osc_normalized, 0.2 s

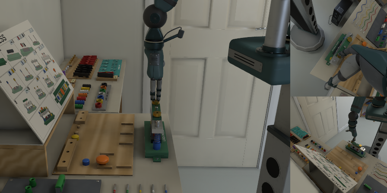R 222 401 172, 55 -24 -80, -73 32 -60, 96, tips 15 -12 123, 23 104 125, 7 106 125. Base. Camera -807 759 558, 89 -27 -37, -28 -96 3

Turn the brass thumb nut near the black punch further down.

[-0.078, -0.087, -0.002, 0.003, -0.002, -0.686, -1.00, 0.000, 0.000, 0.000, 0.000, 0.000, 0.000, 0.000, 0.007, 0.002, 0.000, 0.000, 0.000]
